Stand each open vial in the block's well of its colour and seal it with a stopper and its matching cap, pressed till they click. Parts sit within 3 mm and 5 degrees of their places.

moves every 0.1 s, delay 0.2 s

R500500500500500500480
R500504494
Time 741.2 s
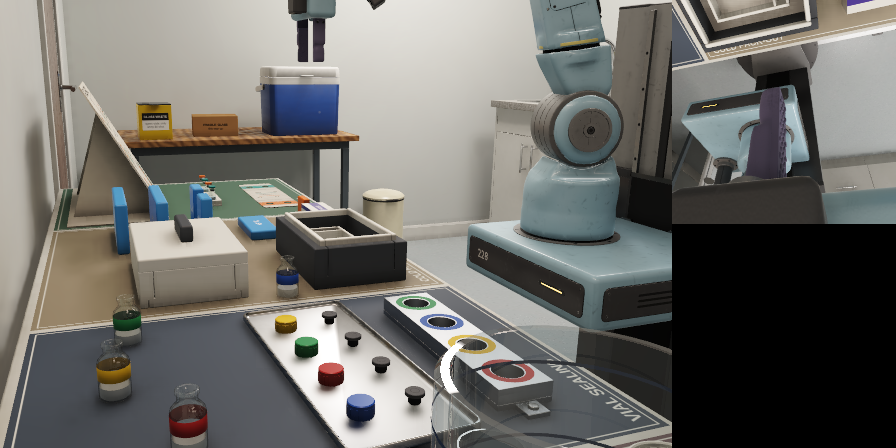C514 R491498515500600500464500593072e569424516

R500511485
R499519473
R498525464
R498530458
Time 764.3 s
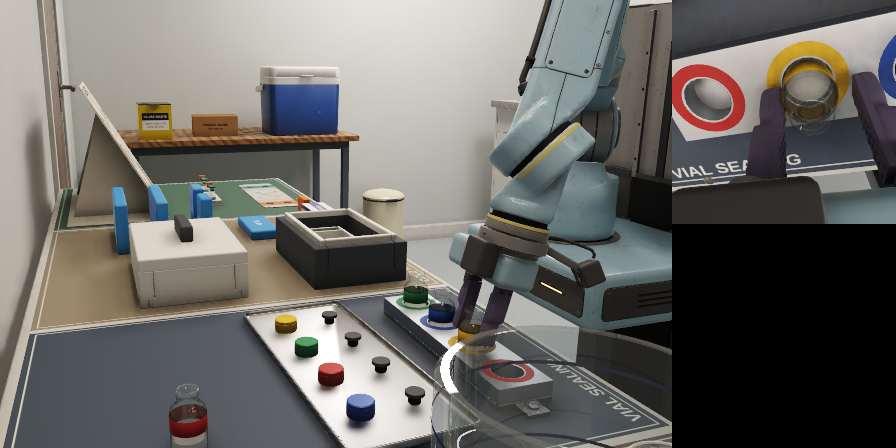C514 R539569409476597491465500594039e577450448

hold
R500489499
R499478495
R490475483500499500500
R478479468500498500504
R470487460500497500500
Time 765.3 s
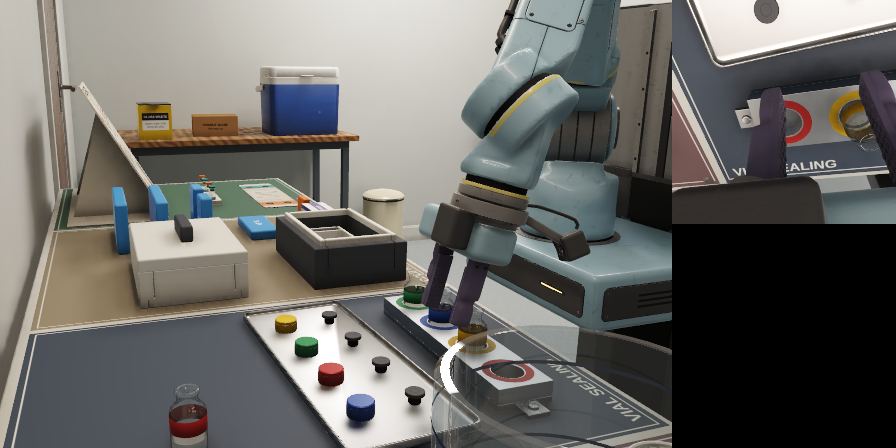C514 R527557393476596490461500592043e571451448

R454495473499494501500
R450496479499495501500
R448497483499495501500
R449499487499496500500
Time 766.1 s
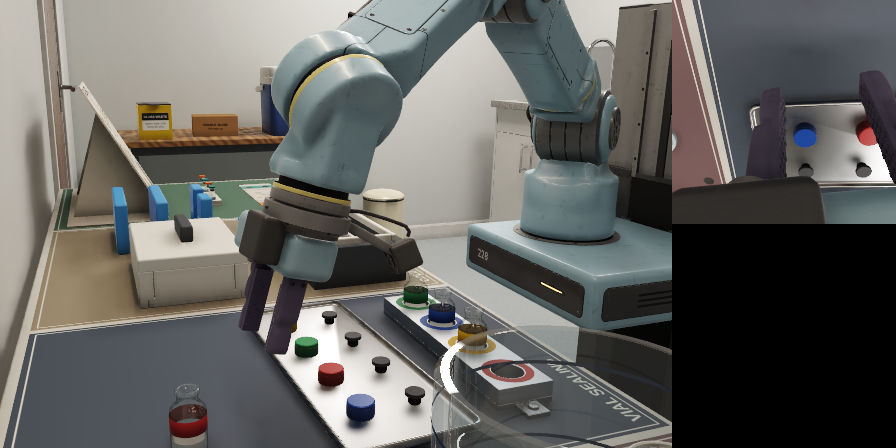C514 R487555371476596486447500585043e543477441

hold
hold
hold
R491506495
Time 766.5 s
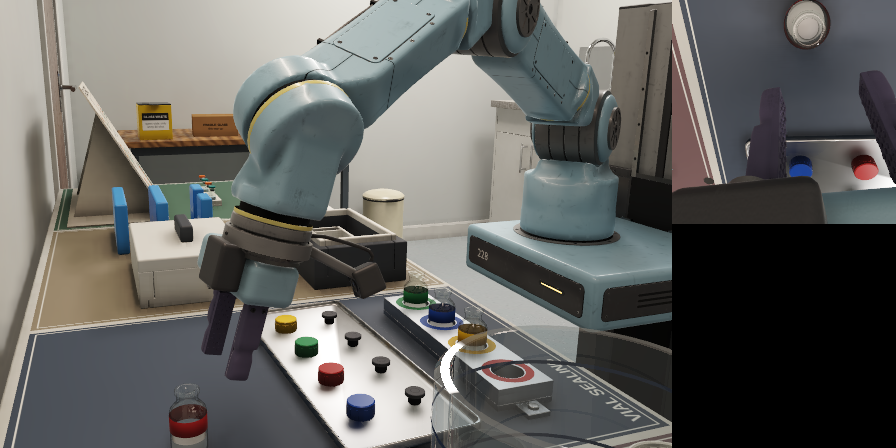C514 R481559370476596485447500585043e540484440

R483513490
R483522491
R490524495
R495518499
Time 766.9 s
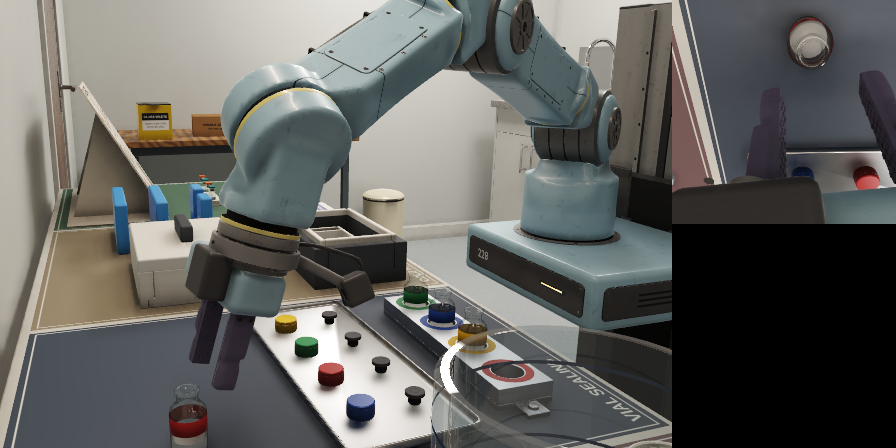C514 R478561368476596485447500585043e538491438

R497511501
hold
hold
hold
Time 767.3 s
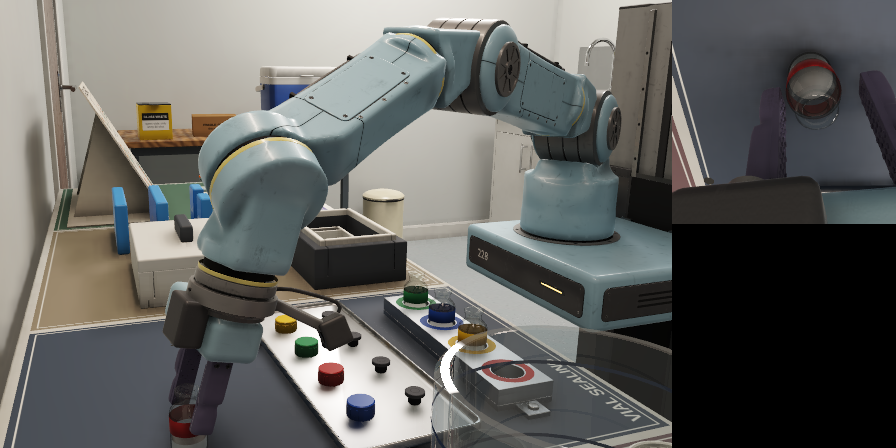C514 R474569367476596485447500585043e535500437

R500500500500500500460
R500500500500500500460
R500500500500500500460
R500500500500500500467
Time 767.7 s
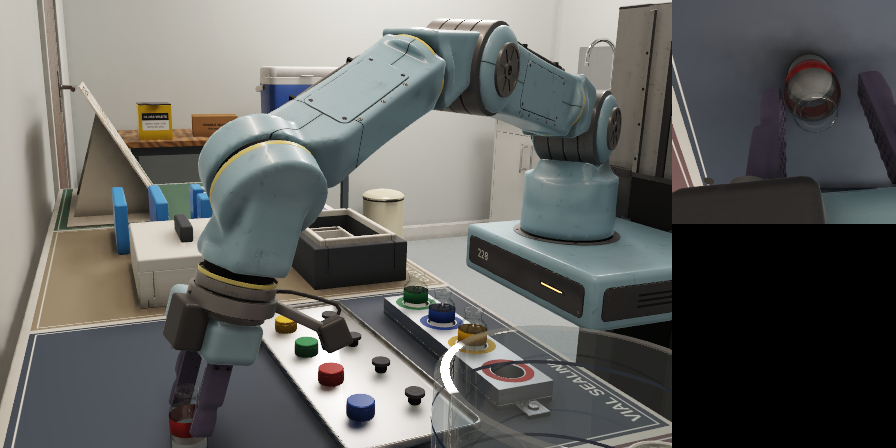C514 R474569367476596485447500585038e535500437

hold
hold
hold
hold
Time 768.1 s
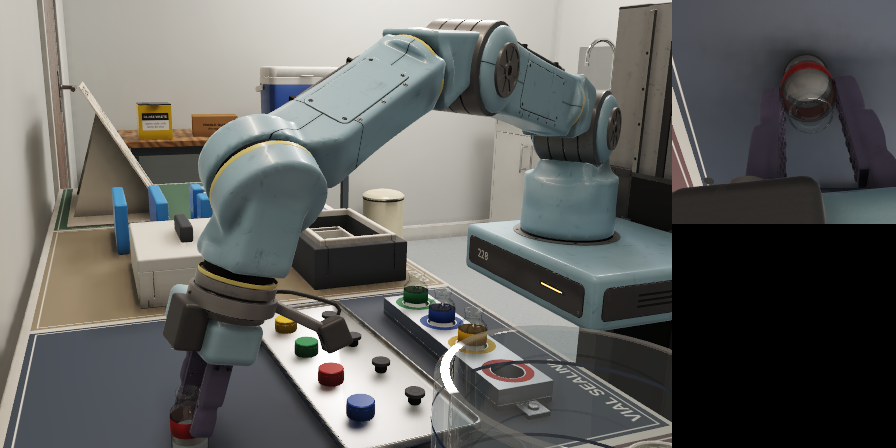C514 R474569367476596485447500585029e535500437

R504490501
R509481503
R520482508500501500500
R531490512500502500500
R538492515500503500500
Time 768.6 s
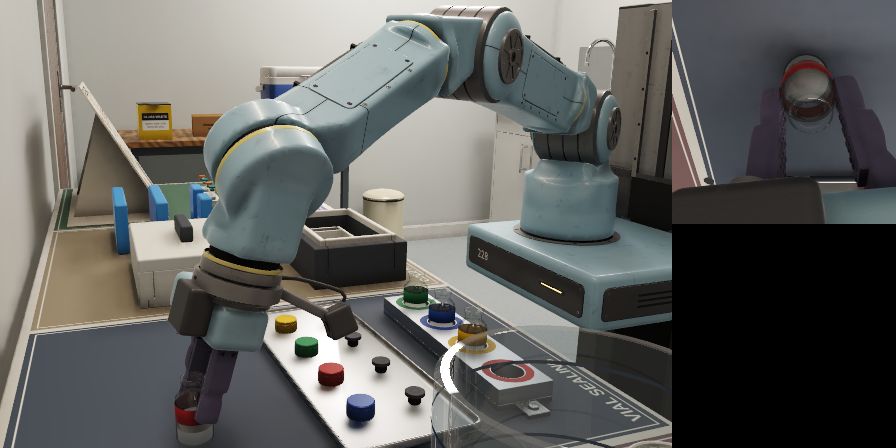C514 R476565367475596485447500585029e536494438

R544494517500504500500
R548497518500505499500
R550498519500506499500e531466506
R549498519501506500500e532470505
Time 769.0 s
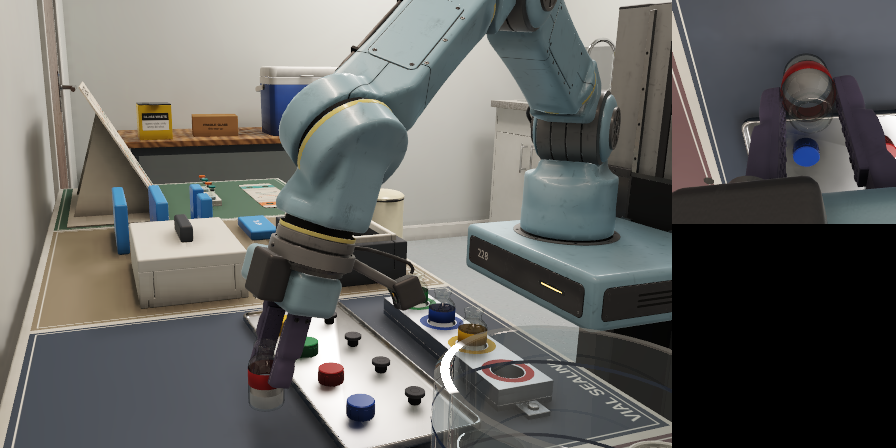C514 R492562374475596485451500587029e547475440

R550498519501505500500e535473504
R550498518501505500500
R550497518500505500500
R548498518500504500500
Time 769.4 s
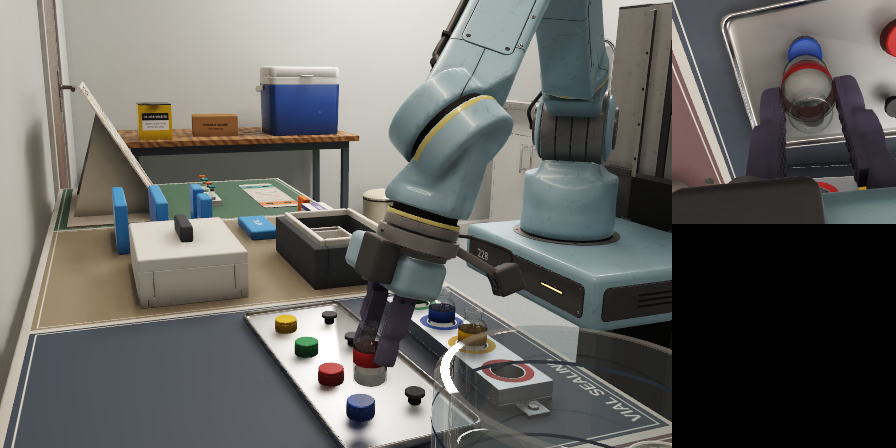C514 R514561382474596488458500591029e561461442

R547499518500503500500
R541501515501502500500
R531503511
R519504507
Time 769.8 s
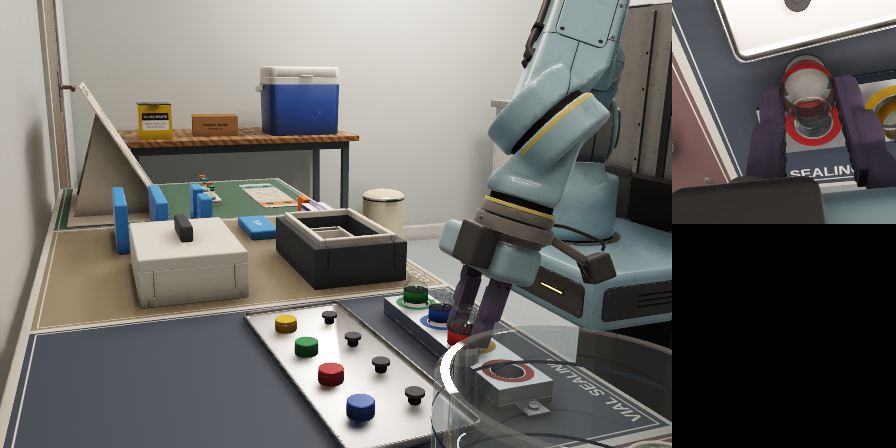C514 R536560391473596489464500593029e578452445

R508503502500500499500
hold
hold
hold
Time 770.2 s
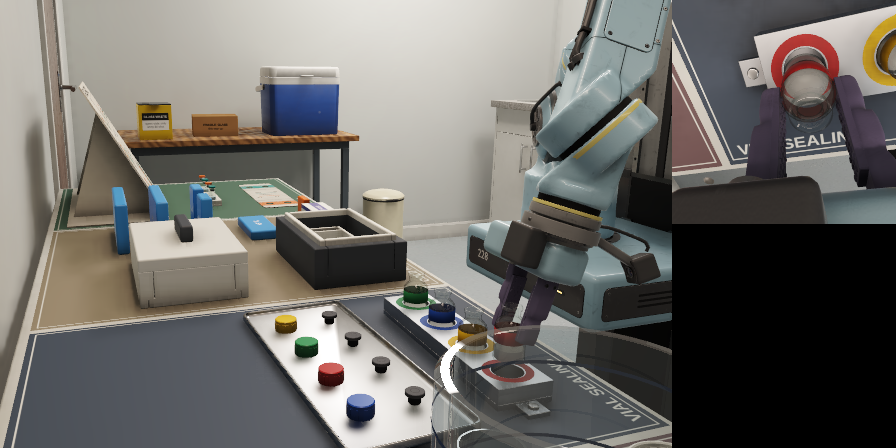C514 R545561394473596490465500594029e584451445

R500504501
R500508501
R500509500
R500509500
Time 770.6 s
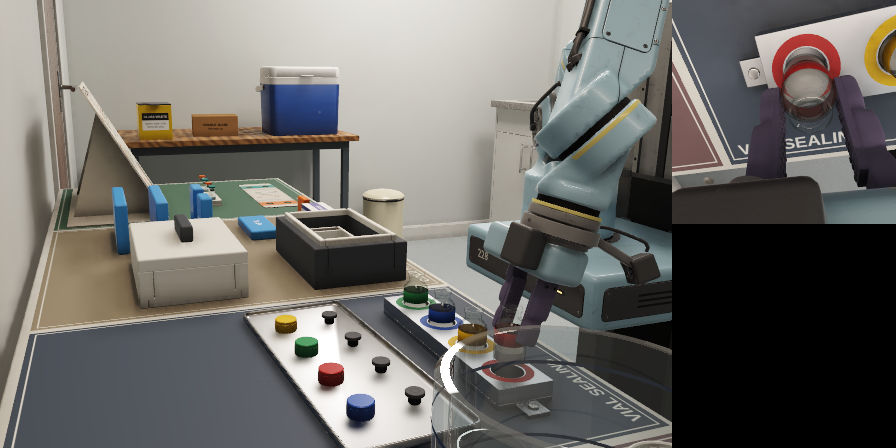C514 R545562394474596490465500594029e584451445

R500509500
R500509500
R500507500
R500504500
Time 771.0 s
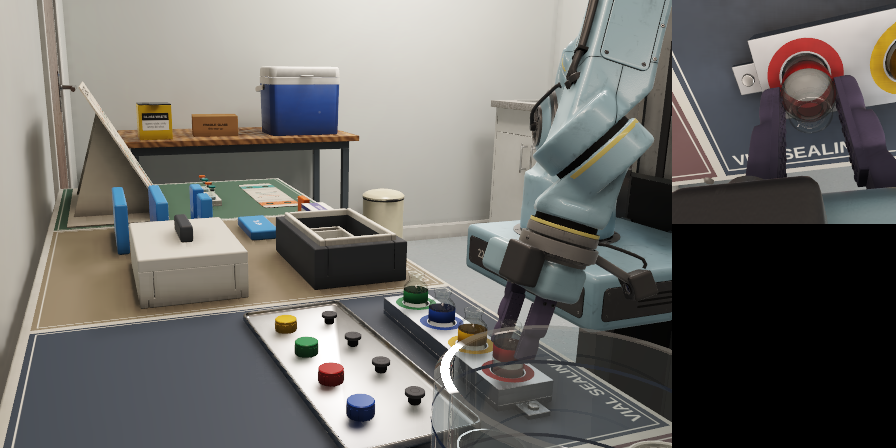C514 R545566394474596490465500594029e584453443

hold
R500500500
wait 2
R500500500500500500510
hold
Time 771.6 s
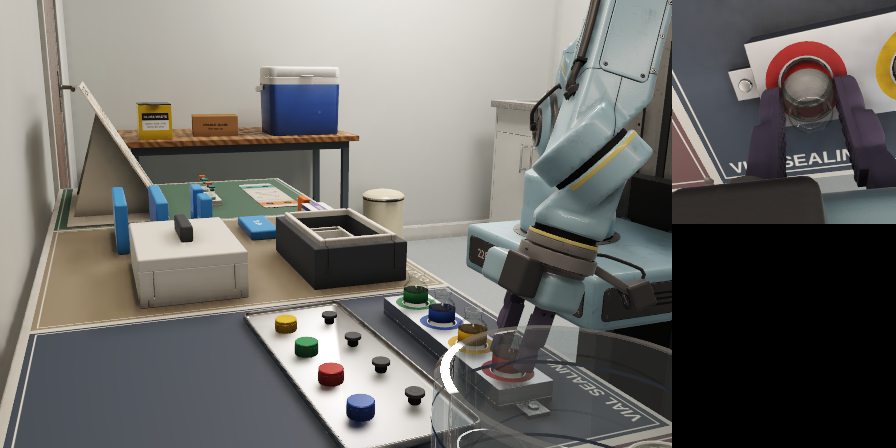C514 R545568394474596490465500594029e584455442

hold
hold
hold
hold
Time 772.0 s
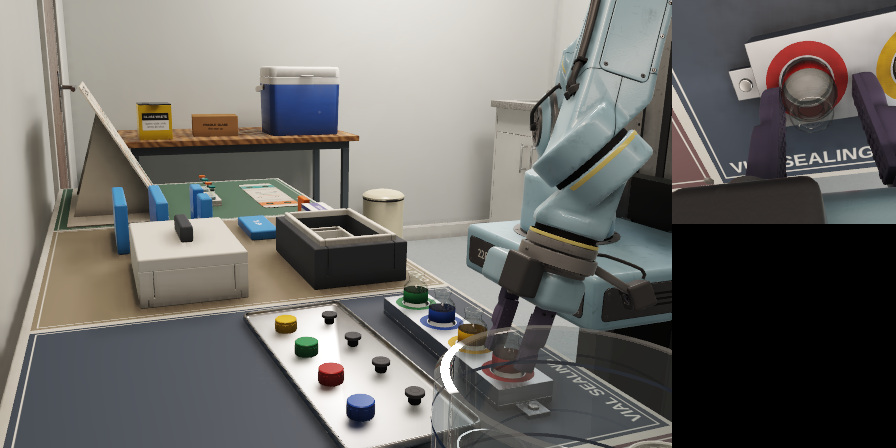C514 R545568394474596490465500594039e584455442

R501492499
R499483498
R488482494501500498500
R476487491502500494490
R469496490503500489500
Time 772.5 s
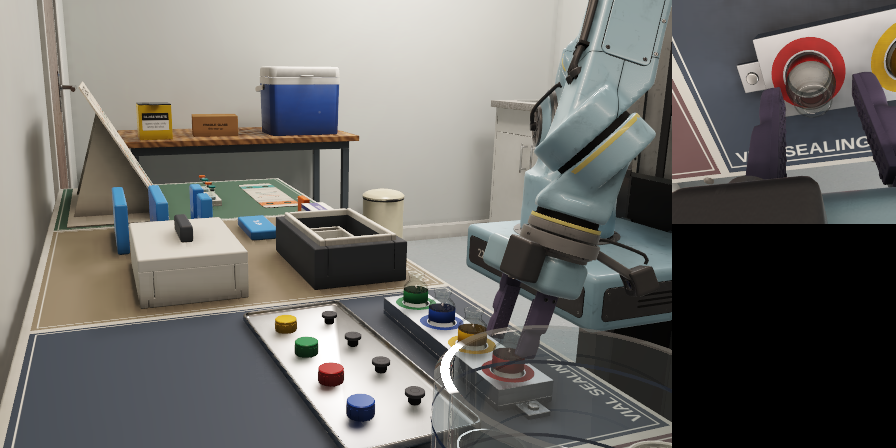C514 R545564394474596490465500593039e584453444

R468505491505500486500
R468511491505500486500
R471513491504500488500
R479514494503500492500
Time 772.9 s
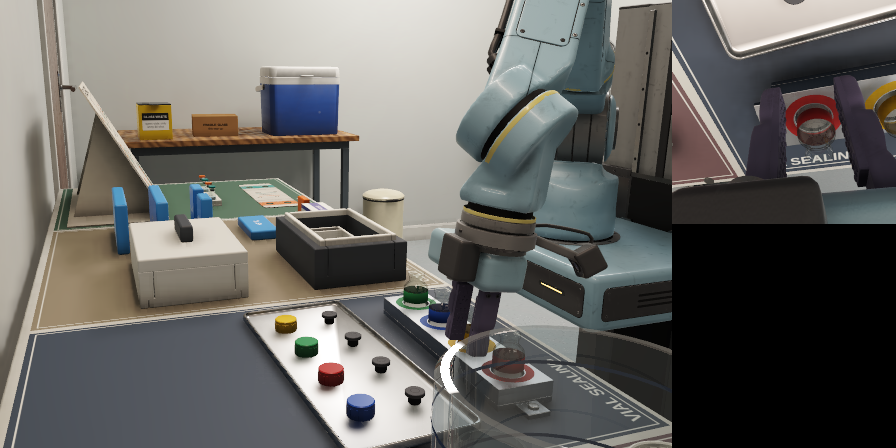C514 R531563389490599497465500594029e566456445

R487514496
R494509498
hold
hold
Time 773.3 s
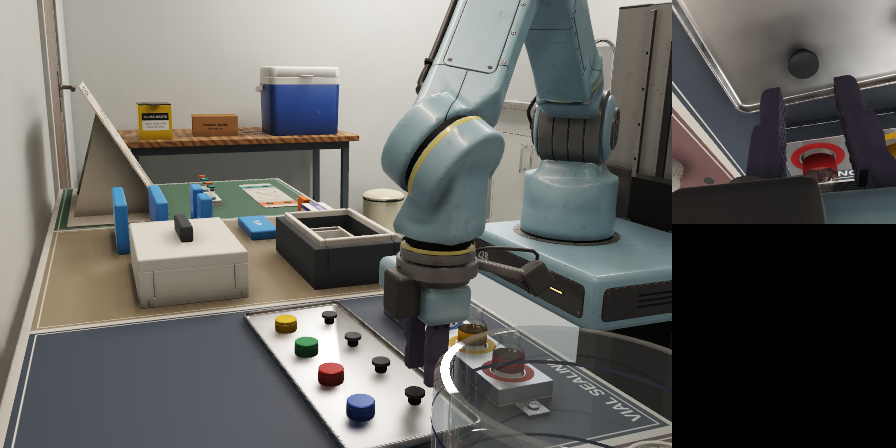C514 R523568386500600500465500594029e553466442

hold
R498504500
R496507500
R496508500
R498506501
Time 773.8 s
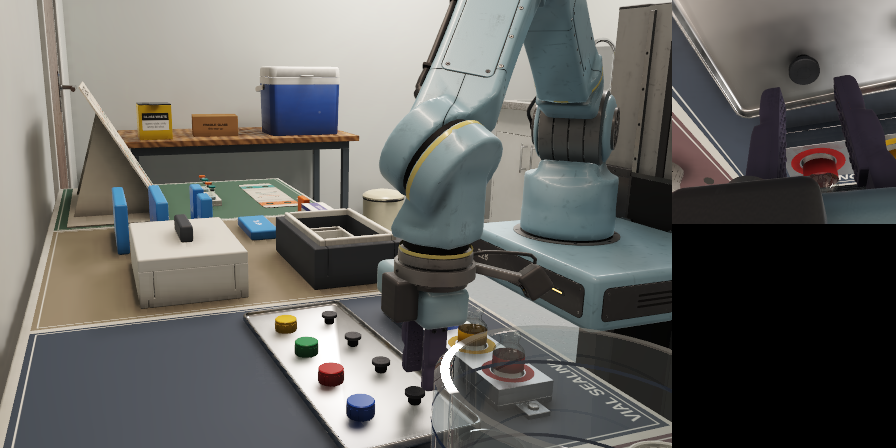C514 R522569386500600500465500594029e553467442

R499503502
R499502502
hold
hold
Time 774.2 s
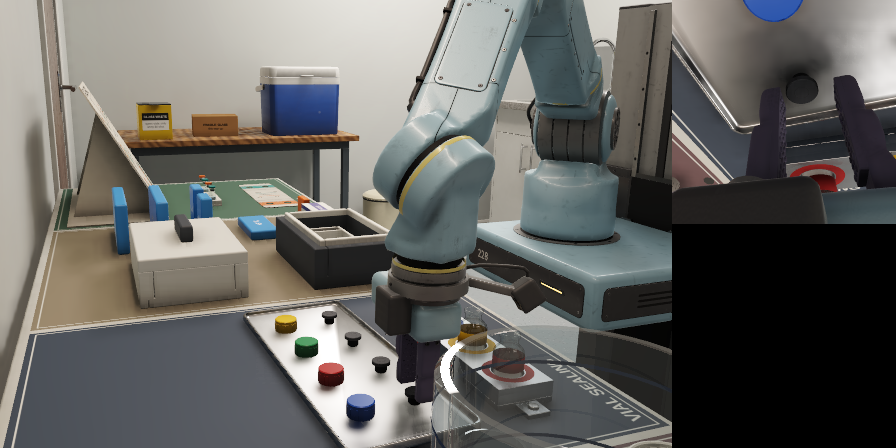C514 R521572387500600500465500594029e552469441

R500500500500500500472
hold
hold
hold
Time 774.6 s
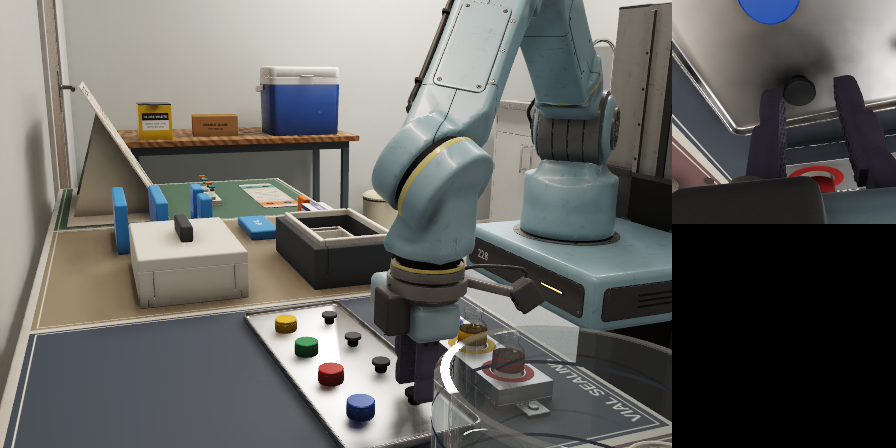C514 R521572387500600500465500594027e552469441

hold
hold
hold
hold
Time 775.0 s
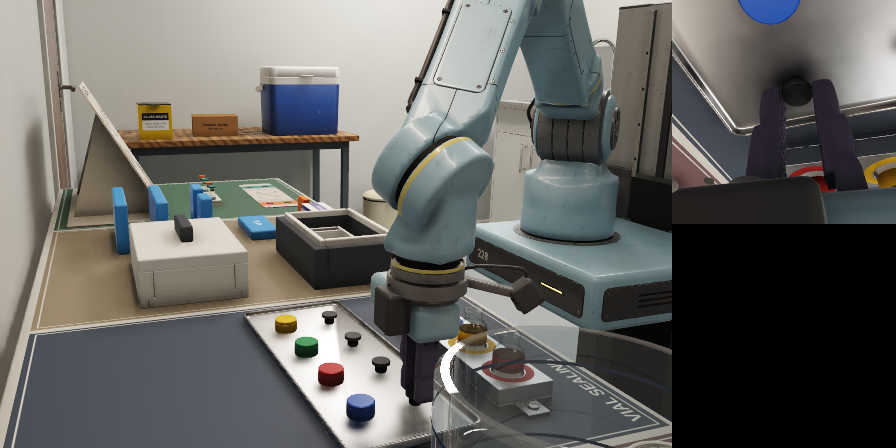C514 R521572387500600500465500594017e552469441

R502489501
R506478502
R518471506
R531472511
R540476514
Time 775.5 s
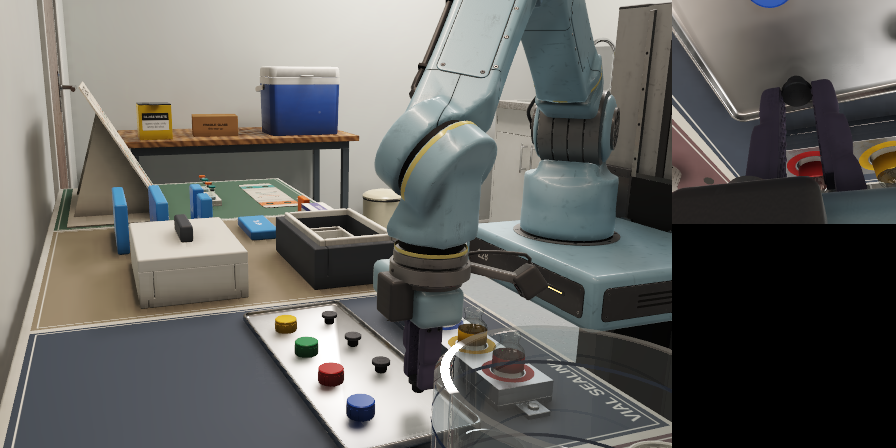C514 R522567387500600500465500594016e553465443

R541483515
R534491512
R524497508
R512500504
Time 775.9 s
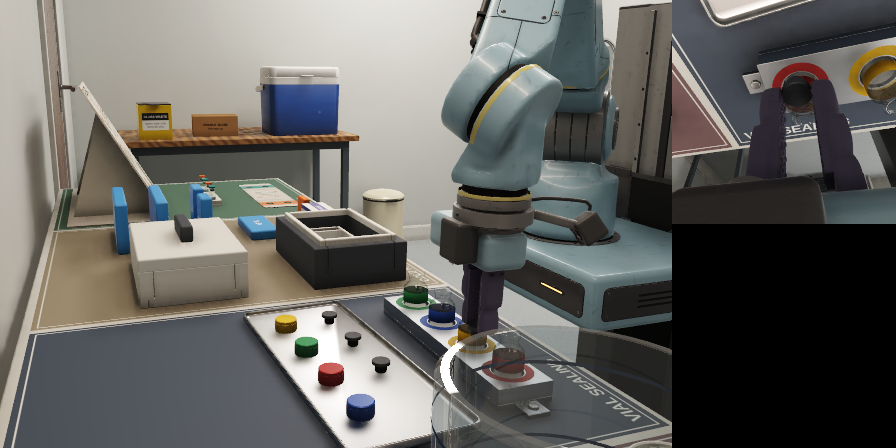C514 R538557393499600500465500594016e564453449

hold
R500500500
hold
hold
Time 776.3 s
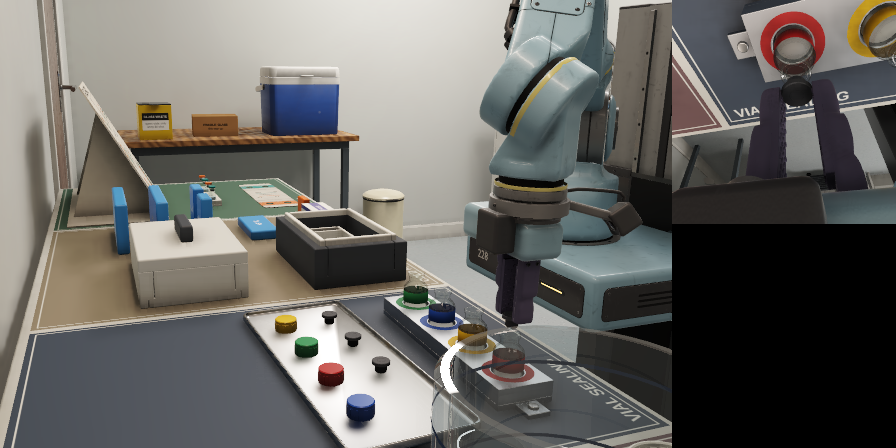C514 R544556396500600500465500594017e567450451

R500502500
R500504500
R500506500
R500507500
R500508500
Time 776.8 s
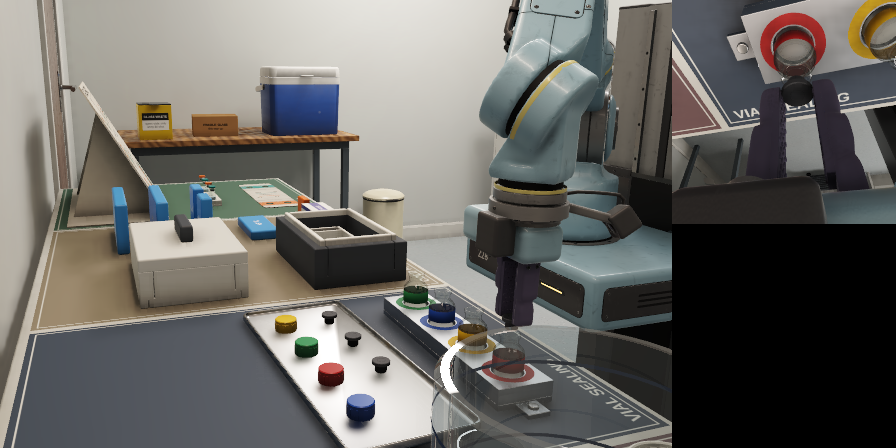C514 R544557396500600500465500594017e567450450

R500509500
R500509500
R500511500
R500512500
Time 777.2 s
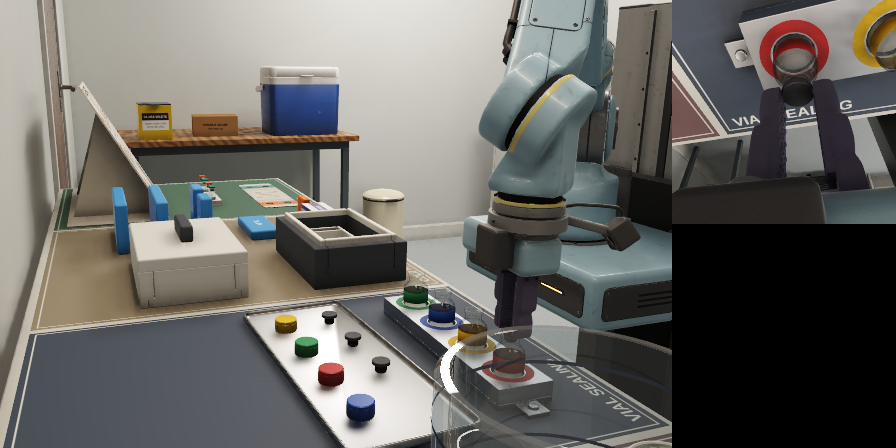C514 R544560396500600500465500594017e567452449

hold
hold
R500507500
R500503500
R500501500
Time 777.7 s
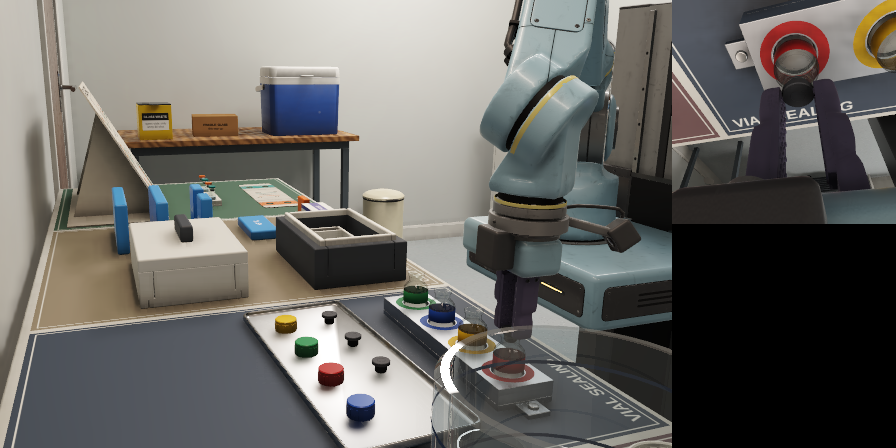C514 R544560395499600500465500594017e567452449

R500501500500500499511
hold
hold
hold
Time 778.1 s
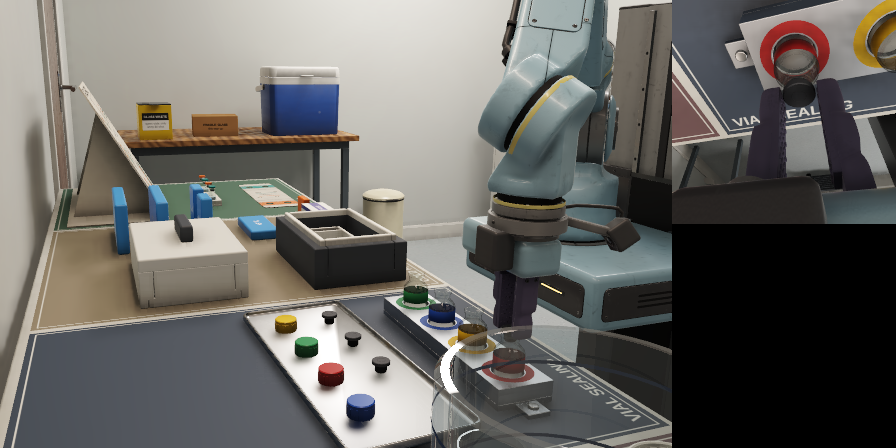C514 R544560395500600500465500594024e566452449

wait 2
R501495500
R500491500
R499492504
R497497507
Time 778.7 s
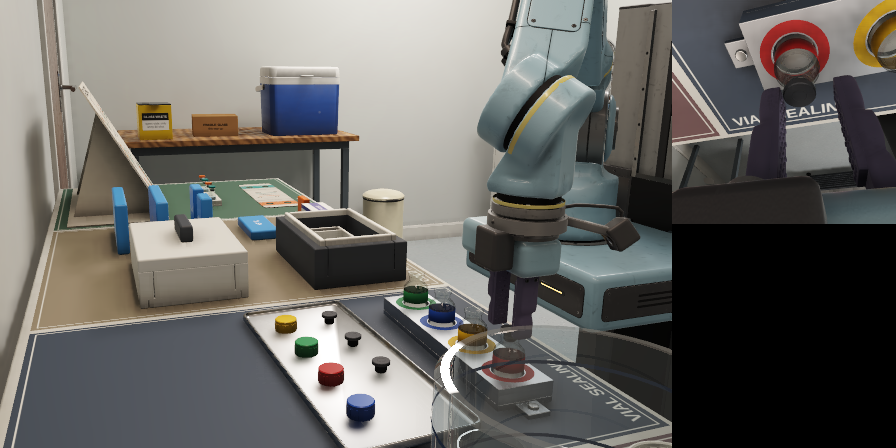C514 R544560395500600500465500594029e566452449

R497500508
R498503507
R499507504
R500510501
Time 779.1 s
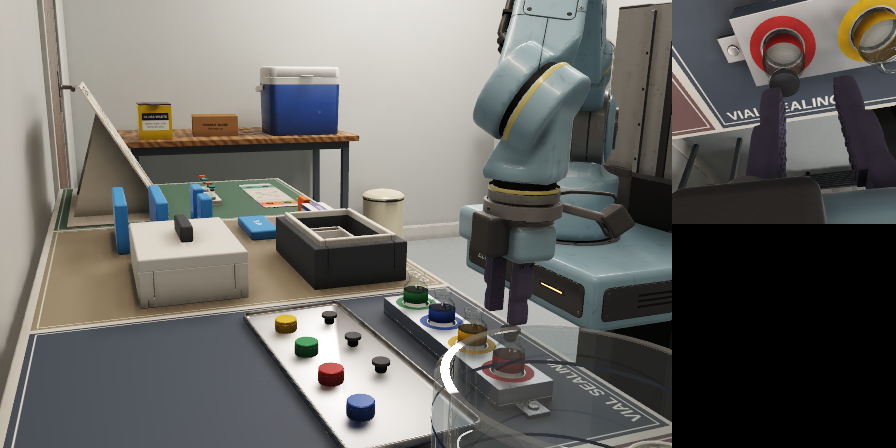C514 R543558398500600500465500594029e566450451

R500513500
R500517500
R500517500
hold
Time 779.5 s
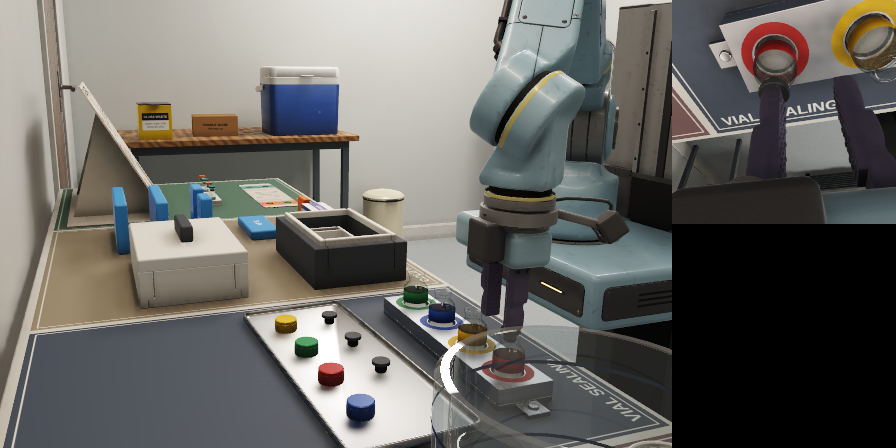C514 R543559399500600499465501594029e565450451

hold
R500509500
R499502500
R492497501
R483495503
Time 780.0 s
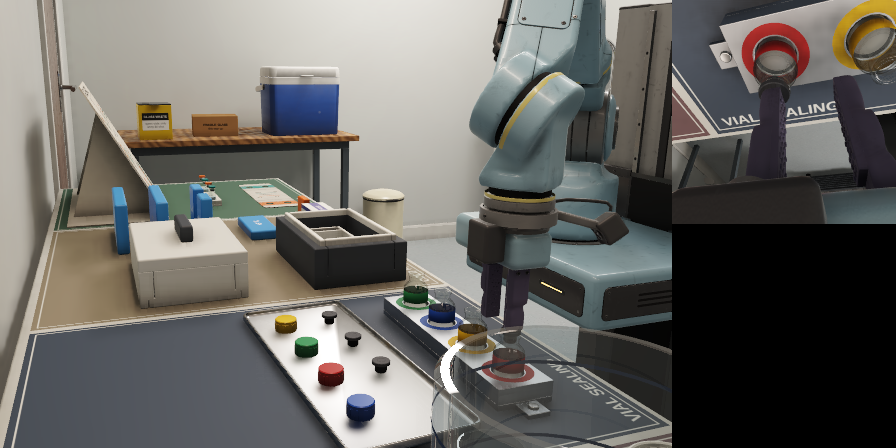C514 R543560399500600499465501594029e565450451

R470501505
R459510506
R455517506
R457519506
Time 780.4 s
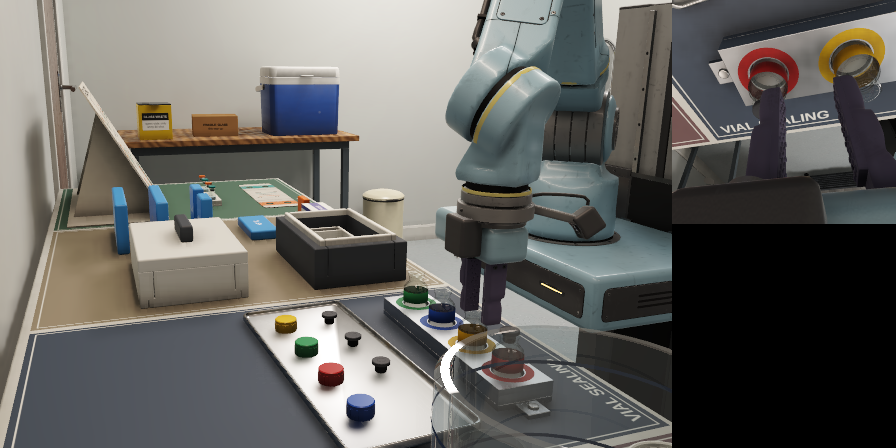C514 R536559400500600500465500594029e562451452

R467517505
R478514503
R490508501
hold
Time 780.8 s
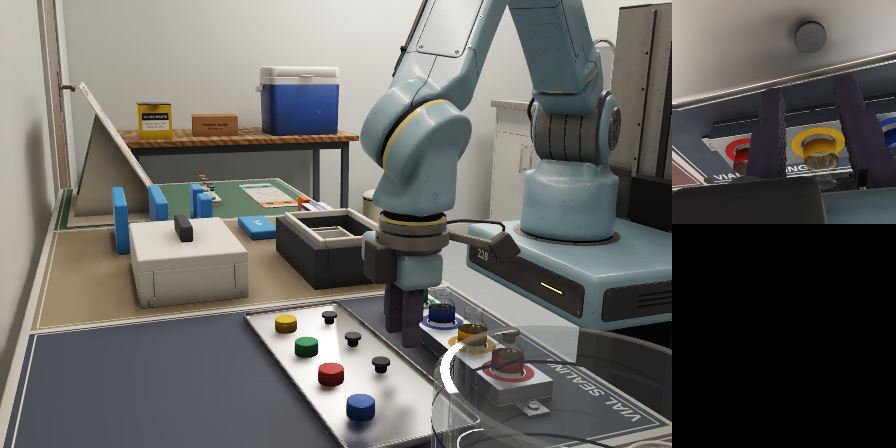C514 R518566402501600500465500594029e550459451

hold
hold
R499504500
R497508500
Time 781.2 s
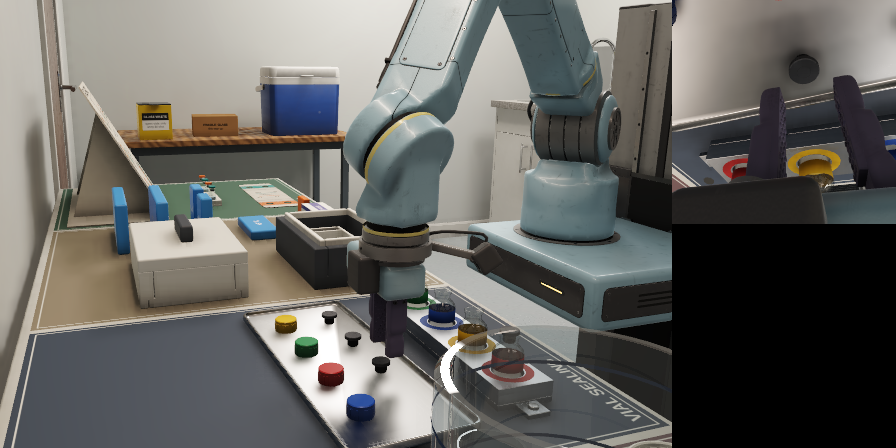C514 R515568402500600500465500594029e548461450

R497509501
R498507502
R500504502
R500502501
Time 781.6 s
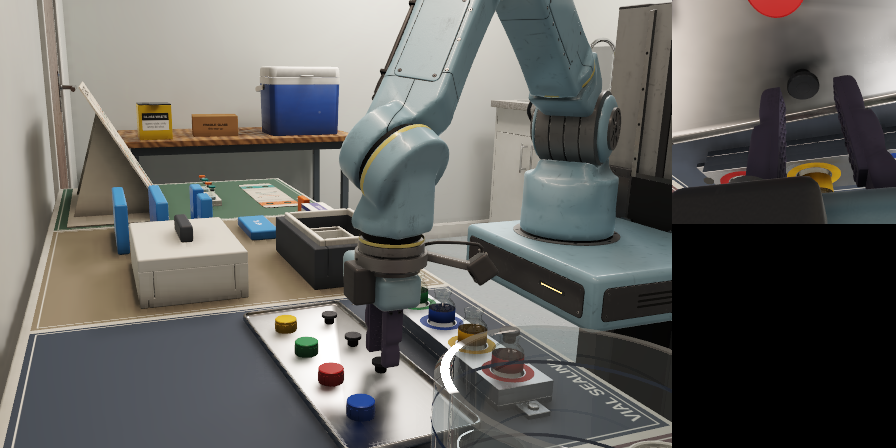C514 R514571403500600500465500594029e547462450

hold
R500500500500500500472
hold
hold
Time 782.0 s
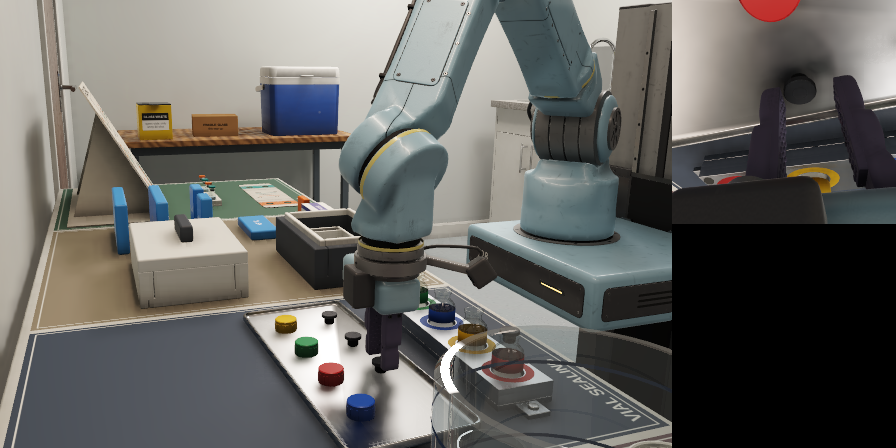C514 R514572403500600500465500594029e546463450

hold
hold
hold
hold
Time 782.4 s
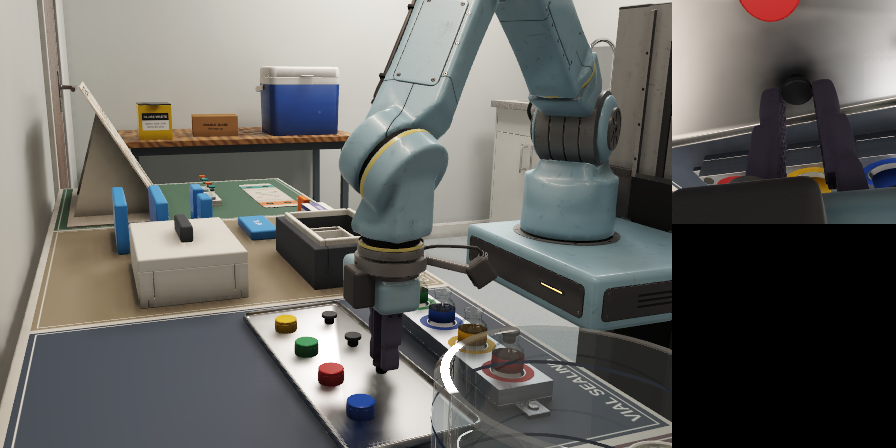C514 R514572403500600500465500594017e546463450

hold
R501489501
R506477502
R520471506
R533473510
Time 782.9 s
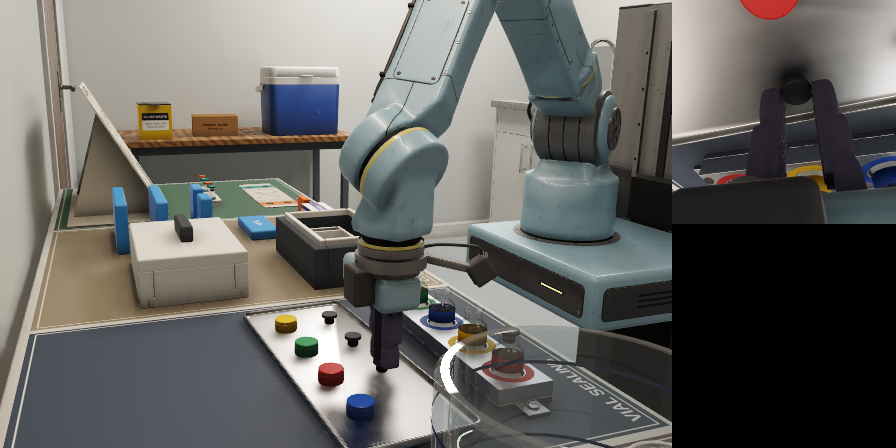C514 R514571403500600500465500594016e547462450

R542477513
R544483513
R536491510
R525497507
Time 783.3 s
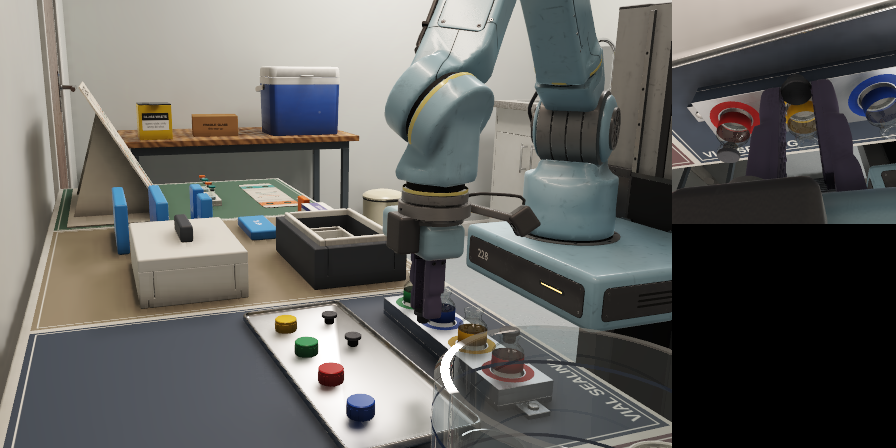C514 R527559407500600500465500594016e557450456

R512500504
hold
R500500500
hold
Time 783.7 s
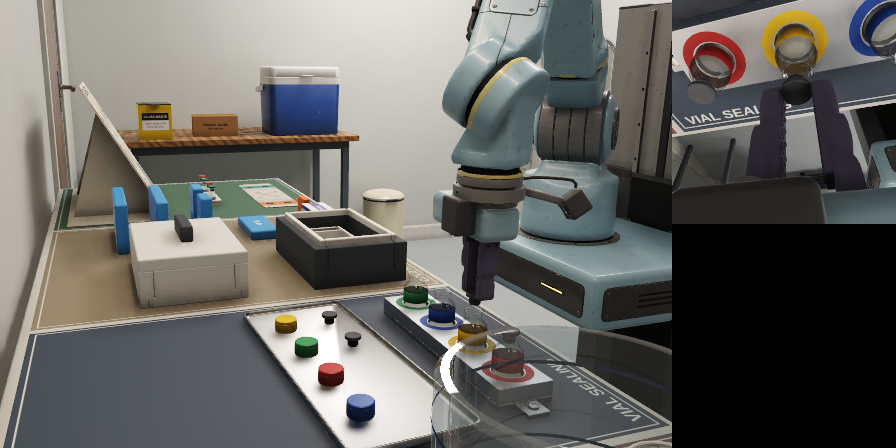C514 R539556411500600500465500594016e564445459

hold
R499502500
R499504500
R499506500
R500507500
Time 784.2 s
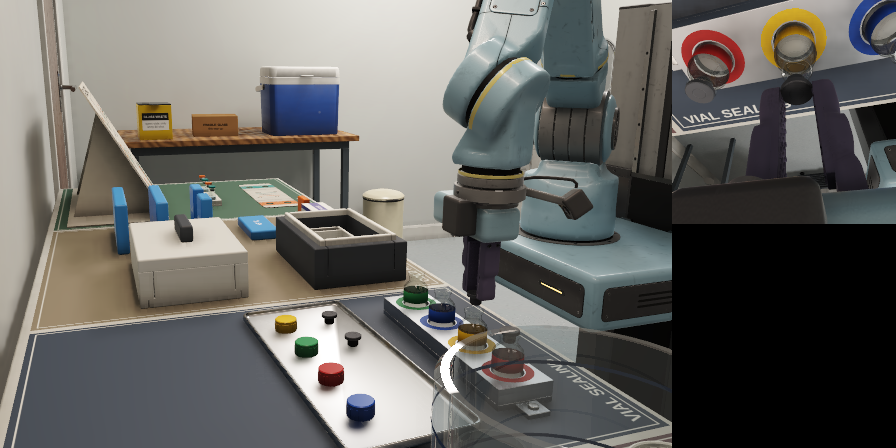C514 R539557411500600500465500593017e564445459

R500509500
R500510500
R500511500
R500514500
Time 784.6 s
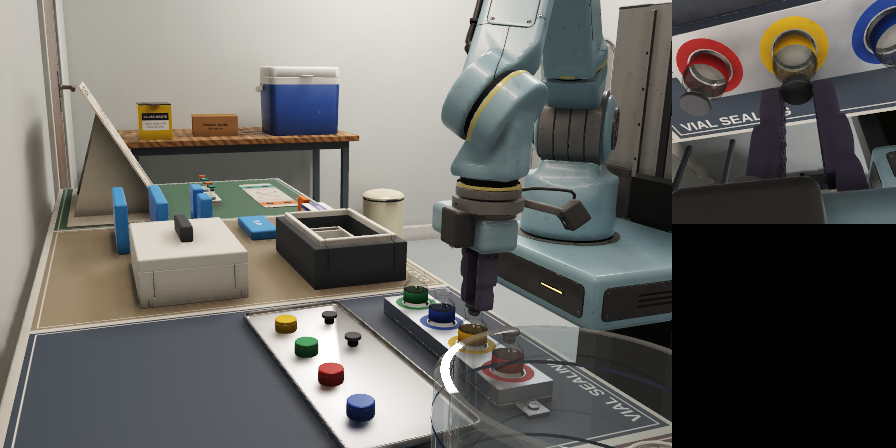C514 R539560411500600500464500593017e563446457

R500515500
hold
hold
R500508501
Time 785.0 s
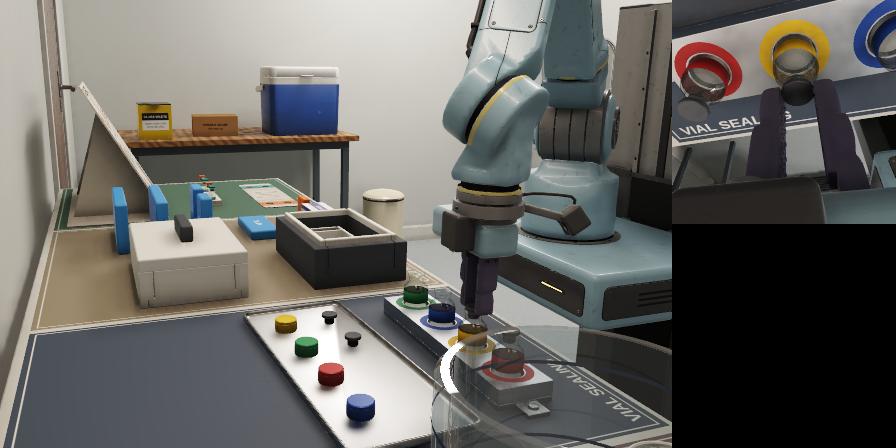C514 R538560411499600500465500594017e563447456

R500503500
R500501500
R500500500500500500511
hold
hold
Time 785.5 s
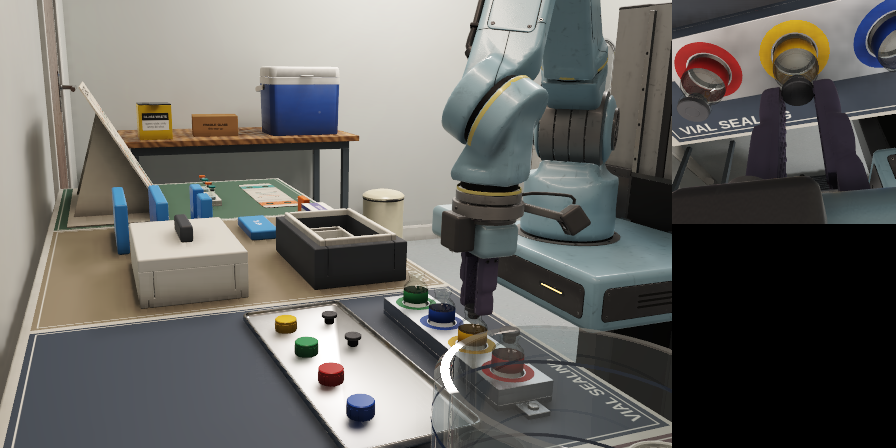C514 R538560411500600500465500593017e563447457

hold
hold
hold
R496494500
R490489501
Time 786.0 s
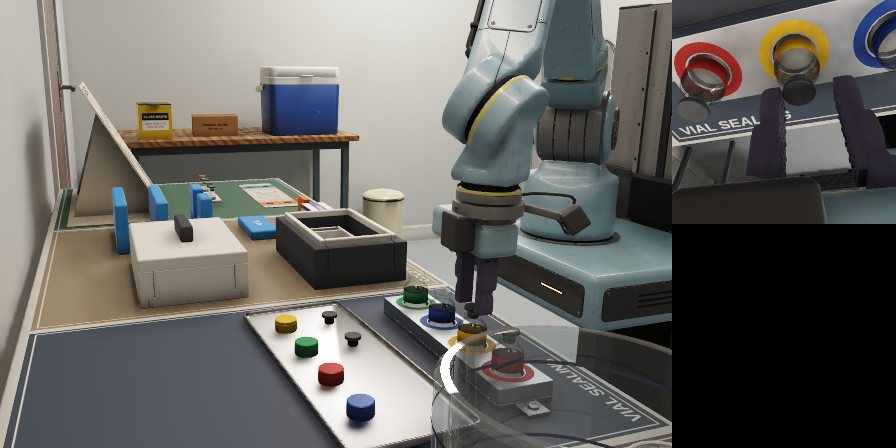C514 R538560411500600500465500593029e563447457

R477494504
R466503508
R460510511
R459512513
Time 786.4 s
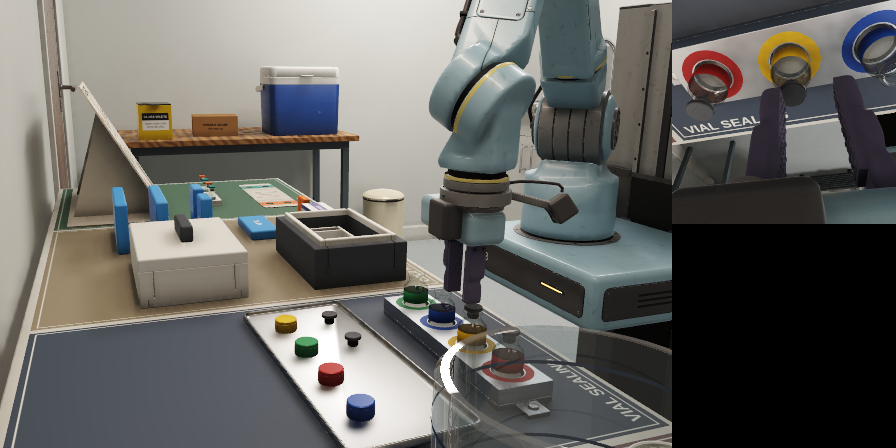C514 R533558412500600500465500594029e561446459

R460514512
R465516511
R476516507
R486514504
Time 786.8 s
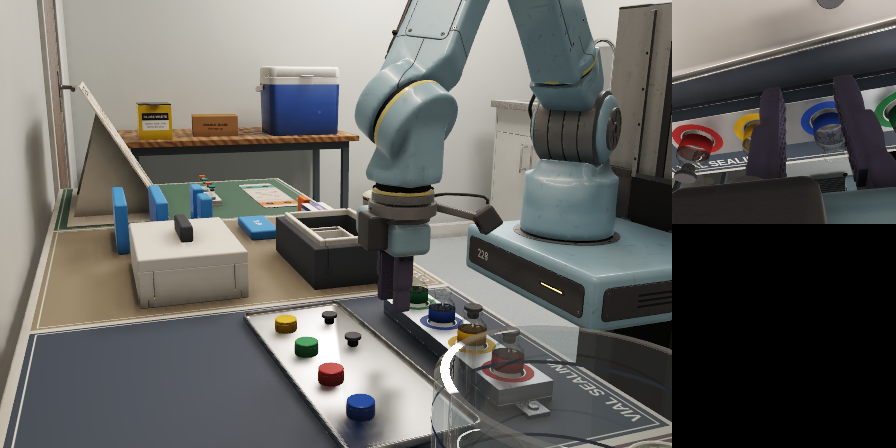C514 R514563417500600500465500593029e546453460

R494508502
hold
hold
R498505499
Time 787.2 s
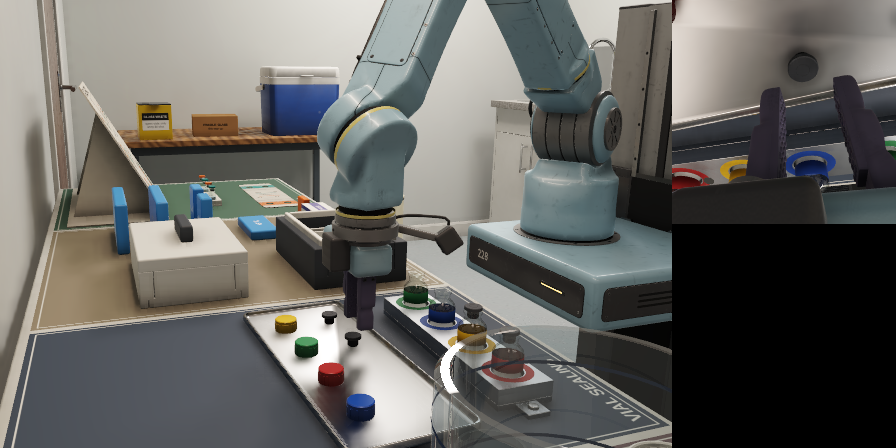C514 R508568418500600500465500594029e543456459

R496510499
R497510500
R499506501
R500504502
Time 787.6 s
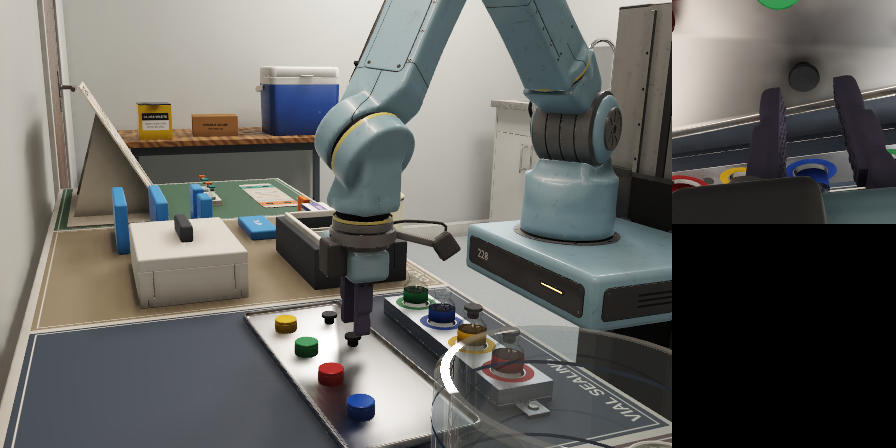C514 R507570418500600500465500594029e542457458

hold
hold
R500500500500500500472
hold
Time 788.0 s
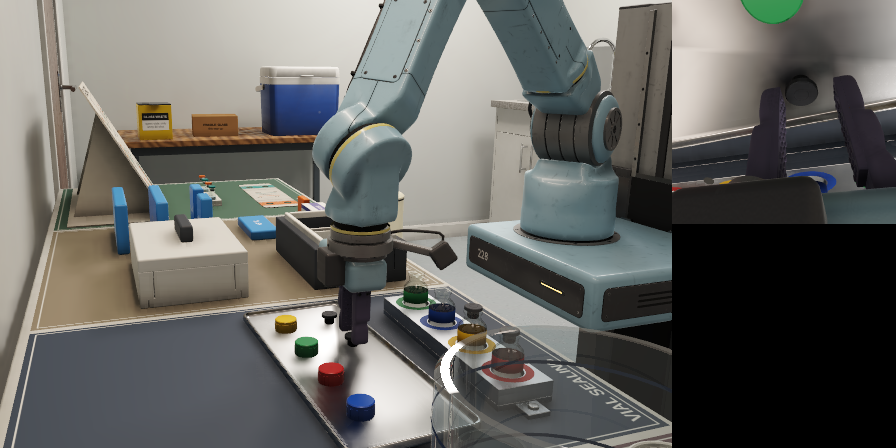C514 R507572419500600500465500594029e541459458

hold
hold
hold
hold
